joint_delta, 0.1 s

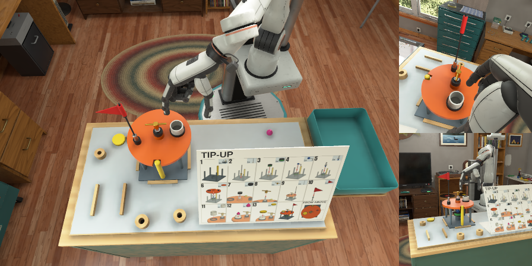R joints 40 -3 99 -50 64 68, 471 -441 239, 33 -11 -94, -28 -96 1, 73, tips 22 2 176, 21 132 178, 9 62 105, -14 57 94, -30 55 85. Torso joints 386. Camera 920 -484 892, -48 9 -87, 20 98 -1

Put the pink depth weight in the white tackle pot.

R482482524499505487483t500514500i500488500m500500499r500500500l500500500
